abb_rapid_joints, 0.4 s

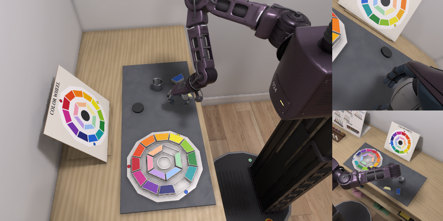R joints 96 43 -147 131 20 -73 137, 392 -198 62, -1 1 -100, 93 -36 -1, 41, tips 12 12 105, 20 66 106, 5 66 105, -9 34 55, -18 33 49. Torso joints 734. Base. Camera 485 441 893, -4 -59 -81, -100 8 -2
MoveAbsJ [96.0,43.3,-147.1,130.8,20.0,-72.9,137.0], vmax, fine, tool0;
g_MoveTo 41.5;
Set_thumb [12.5,12.1,104.6];
Set_index [19.8,66.2,105.6];
Set_middle [5.4,66.2,105.4];
Set_ring [-8.7,34.4,54.7];
Set_little [-17.7,32.9,48.8];
Set_torso [733.6];
Set_base [0.0,0.0,0.0];

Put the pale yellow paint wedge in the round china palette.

MoveAbsJ [97.2,80.5,-147.6,127.2,4.8,-32.3,81.6], vmax, fine, tool0;
g_MoveTo 41.3;
Set_thumb [12.6,12.2,104.7];
Set_index [19.8,66.1,105.6];
Set_middle [5.4,66.7,105.6];
Set_ring [-8.7,34.3,55.2];
Set_little [-17.9,32.9,49.6];
Set_base [0.1,0.1,0.0];
